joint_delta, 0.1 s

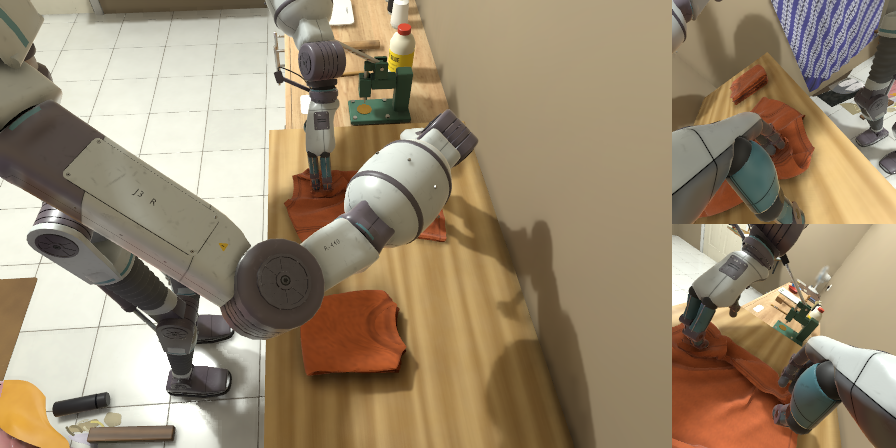R joints 63 28 -72 81 88 -59 -49, 659 28 84, 0 1 -100, -1 100 1, 30, tips 21 33 153, 30 83 154, 5 83 154. L joints 83 51 -116 114 79 -35 -27, 452 127 37, 0 14 -99, -2 99 14, 99, tips 21 2 153, 30 -118 154, 5 -118 154. Torso joints 569. Base. Camera 438 -731 922, 4 60 -80, 100 -7 0

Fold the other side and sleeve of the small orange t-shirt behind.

Rt500500500i500500500m500500500 L498494502500493499510499t500500500i500499500m500500500 B500500500
